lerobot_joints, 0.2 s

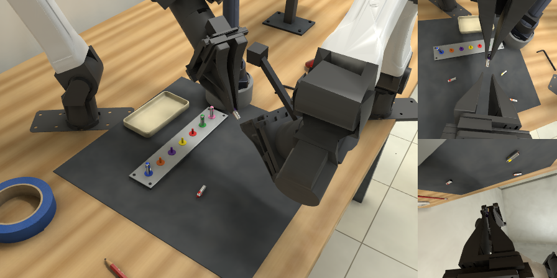R joints 88 -22 140 18 138 37, 178 -19 110, 75 44 -49, -51 86 -1, 6. L joints 37 28 93 79 50 58, 217 8 101, -60 -35 -72, -48 88 -3, 18. Camera 728 -98 530, -74 6 -67, 7 100 1
{"right_j1.pos": 88.1, "right_j2.pos": -21.5, "right_j3.pos": 139.8, "right_j4.pos": 18.2, "right_j5.pos": 137.7, "right_j6.pos": 36.9, "right_grip.pos": 9, "left_j1.pos": 37.3, "left_j2.pos": 28.1, "left_j3.pos": 92.5, "left_j4.pos": 79.4, "left_j5.pos": 50.2, "left_j6.pos": 58.0, "left_grip.pos": 24}

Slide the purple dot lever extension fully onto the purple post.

{"right_j1.pos": 84.3, "right_j2.pos": -22.4, "right_j3.pos": 136.7, "right_j4.pos": 27.1, "right_j5.pos": 129.6, "right_j6.pos": 37.2, "right_grip.pos": 0, "left_j1.pos": 36.3, "left_j2.pos": 29.7, "left_j3.pos": 87.2, "left_j4.pos": 81.6, "left_j5.pos": 55.3, "left_j6.pos": 51.8, "left_grip.pos": 24}
